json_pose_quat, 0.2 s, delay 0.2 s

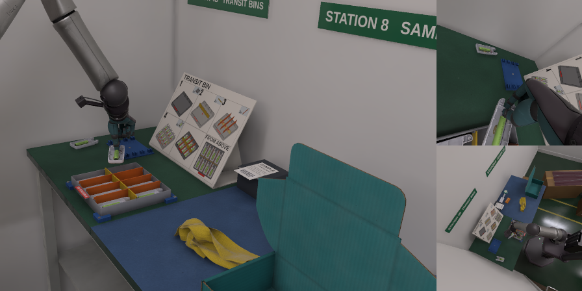R 531 142 88, -1 -1 -100, 57 82 -2, 0, tips 15 38 124, 17 51 125, 7 45 64, -10 42 57, -22 41 52. Base. Camera -36 -1140 651, 56 74 -37, 81 -59 5
{"arm": {"position": [0.531, 0.142, 0.088], "rotation": [0.005, -0.296, -0.955, 0.007], "gripper": 0.000, "thumb": [0.015, 0.038, 0.124], "index": [0.017, 0.051, 0.125], "middle": [0.007, 0.045, 0.064], "ring": [-0.010, 0.042, 0.057], "little": [-0.022, 0.041, 0.052]}, "base": [0.000, 0.000, 0.000]}

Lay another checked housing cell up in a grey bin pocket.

{"arm": {"position": [0.542, 0.088, 0.088], "rotation": [0.007, -0.576, -0.817, 0.002], "thumb": [0.015, 0.044, 0.122], "index": [0.018, 0.046, 0.123], "little": [-0.021, 0.041, 0.052]}}
